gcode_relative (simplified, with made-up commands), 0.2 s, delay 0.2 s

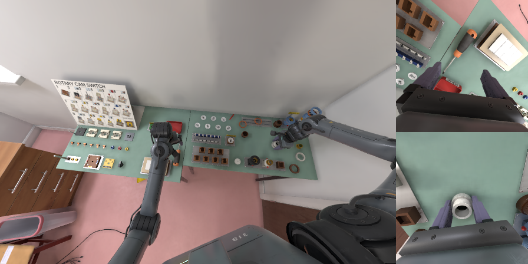R 286 -574 15, 0 0 -100, 91 -42 0, 46. L 461 46 126, 0 0 -100, 0 100 0, 94. Base. Camera 215 -19 821, 37 -13 -92, -33 -94 0

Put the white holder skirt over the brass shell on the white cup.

T1 G91 G1 X0.0 Y0.1 Z18.9 A0.0 B0.0 C0.0 S35.9
